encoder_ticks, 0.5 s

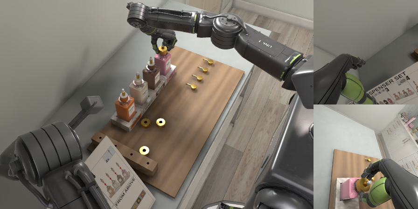R joints 93 18 -96 36 70 -116 132, 595 -325 160, 0 1 -100, -52 -86 0, 32, tips 14 23 124, 24 70 125, 6 70 125, -10 43 56, -22 42 51. L joints -12 125 35 95 112 -70 25, 467 356 410, 0 0 -100, -100 0 0, 96, tips 15 12 123, 21 -106 124, 4 -106 125, -13 -107 122, -28 -104 102. Torso joints 441. Base. Camera 158 455 920, 32 -54 -78, -86 -51 -1
3111,2254,957,2454,2840,724,3552,32,14,23,124,24,70,125,6,70,125,-10,43,56,-22,42,51,1911,3476,2448,3127,3323,1251,2337,96,15,12,123,21,-106,124,4,-106,125,-13,-107,122,-28,-104,102,441,0,0,2048

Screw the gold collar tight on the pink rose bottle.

3109,2247,955,2440,2838,726,3545,47,15,16,124,24,78,125,6,78,125,-10,40,64,-21,40,57,1912,3475,2448,3126,3323,1251,2336,96,15,12,123,21,-106,124,4,-106,125,-13,-107,122,-28,-104,102,441,0,0,2048
